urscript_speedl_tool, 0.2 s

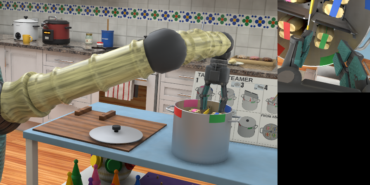R 290 360 1385, -8 98 -15, 90 0 -43, 55. Camera 566, 1 23 97, 100 -5 0

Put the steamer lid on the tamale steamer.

speedl(in_tool([-0.013, -0.109, -0.096, -0.01, 0.04, 0.00]), a=5)
rq_move(114)
